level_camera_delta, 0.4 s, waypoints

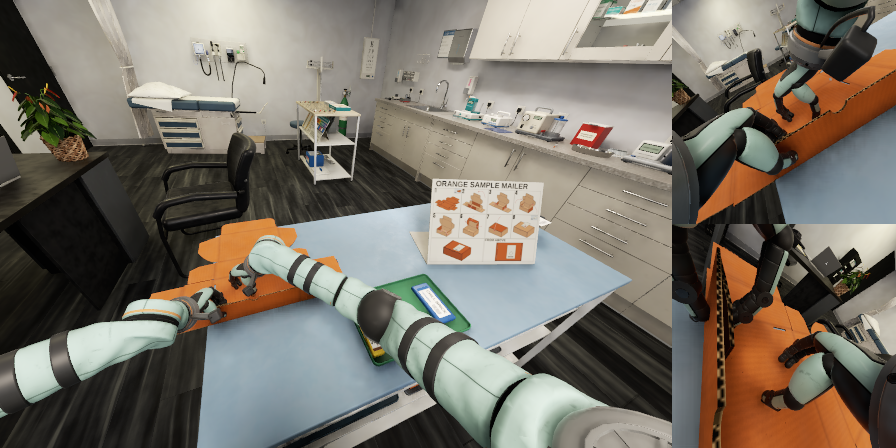R -229 548 421, -1 100 1, -90 -1 44, 45, tips 12 11 104, 18 67 105, 4 68 105. L -246 514 326, 30 94 18, 36 7 -93, 5, tips 13 -32 103, 17 -51 103, 3 -49 104. Base. Head -23 26. Camera 562, 4 58 81, 100 -7 0

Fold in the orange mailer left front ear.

R504520503500499499485t490506499i500501500m499501502 L499503503500500500501t500501500i500499501m500499501 B500500500 E501500
